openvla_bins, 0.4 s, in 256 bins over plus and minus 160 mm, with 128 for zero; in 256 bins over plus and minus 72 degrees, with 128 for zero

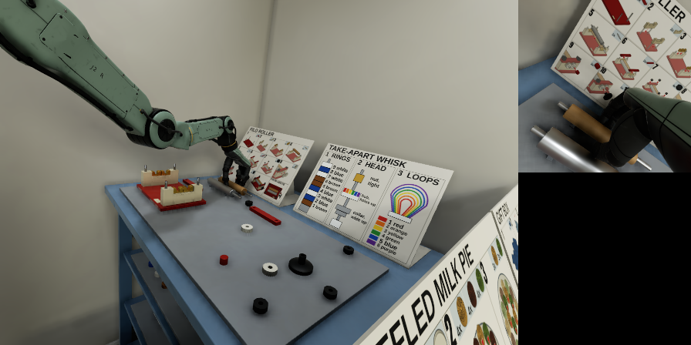R -114 47 1101, -23 96 16, 73 6 68, 38, tips 20 27 148, 30 85 150, 8 85 150, -13 48 79. Base. Camera 370, 13 -96 -25

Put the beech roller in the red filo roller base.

128 129 128 128 128 128 77 128 130 129 128 125 128 127 125 128 128 128 128 128 128 128
